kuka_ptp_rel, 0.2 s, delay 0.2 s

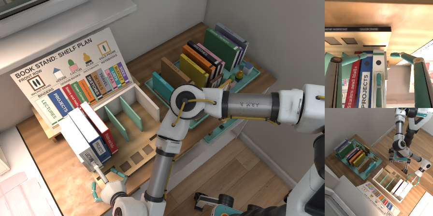R joints 81 -2 -123 85 40 -91 75, 666 44 88, 68 -40 -62, 71 59 40, 82, tips 0 -48 199, 41 24 199, -40 23 199. Torso joints 404. Base. Camera 350 214 1007, 18 -49 -85, -94 -34 0

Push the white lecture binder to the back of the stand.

PTP_REL {A1 -0.01, A2 0.07, A3 -0.01, A4 0.04, A5 -0.06, A6 0.01, A7 0.01}
GRIP(88.0)
SET_middle({middle_x -1.3, middle_y -0.1, middle_z -0.1})
